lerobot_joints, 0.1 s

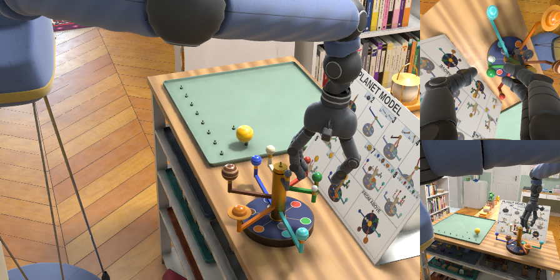R joints 107 55 -123 97 -74 12 -20, 735 -467 165, -9 3 -100, -87 49 9, 53, tips 0 -39 177, 15 37 178, -15 37 178. Torso joints 772. Base. Camera 273 -1669 1047, 15 83 -53, 98 -18 -1
{"j1.pos": 107.3, "j2.pos": 54.7, "j3.pos": -122.7, "j4.pos": 97.1, "j5.pos": -73.7, "j6.pos": 11.8, "j7.pos": -20.1, "grip.pos": 35, "thumb_x.pos": 0.0, "thumb_y.pos": -38.6, "thumb_z.pos": 177.0, "index_x.pos": 15.2, "index_y.pos": 36.9, "index_z.pos": 178.1, "middle_x.pos": -15.2, "middle_y.pos": 37.5, "middle_z.pos": 178.3, "t1.pos": 771.9, "forward.pos": 0.0, "left.pos": 0.0, "turn_left.pos": 0.0}

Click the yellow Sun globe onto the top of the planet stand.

{"j1.pos": 107.5, "j2.pos": 54.8, "j3.pos": -122.7, "j4.pos": 97.1, "j5.pos": -73.8, "j6.pos": 11.9, "j7.pos": -20.2, "grip.pos": 36, "thumb_x.pos": 0.0, "thumb_y.pos": -39.2, "thumb_z.pos": 177.1, "index_x.pos": 15.2, "index_y.pos": 37.8, "index_z.pos": 178.2, "middle_x.pos": -15.2, "middle_y.pos": 38.2, "middle_z.pos": 178.4, "t1.pos": 772.0, "forward.pos": 0.0, "left.pos": 0.0, "turn_left.pos": 0.0}
